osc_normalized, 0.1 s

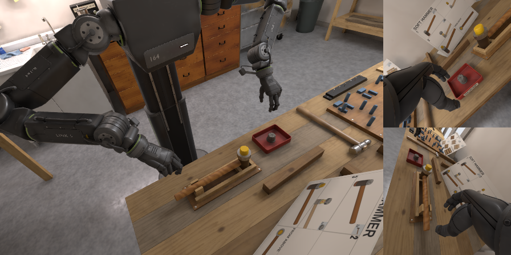R 383 -210 201, 0 0 -100, 70 71 0, 44, tips 13 11 104, 20 67 105, 5 68 105, -8 34 56, -18 33 50. L 334 274 147, 0 0 -100, -98 22 0, 55, tips 13 -6 105, 20 -73 105, 6 -73 105, -9 -34 56, -18 -33 50. Base. Camera 738 -272 688, -65 31 -70, 55 82 -15

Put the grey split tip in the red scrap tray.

done
